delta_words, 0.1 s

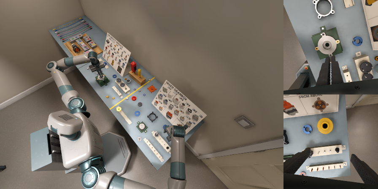R 201 1020 179, 0 100 0, 42 0 -91, 128. L -416 1043 805, 0 100 0, 87 0 50, 5. Base. Camera 1173, -1 87 49, 100 1 0

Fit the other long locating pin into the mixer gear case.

R right 0 L left 1 down 7 tipaway 0 close 5 B500500500
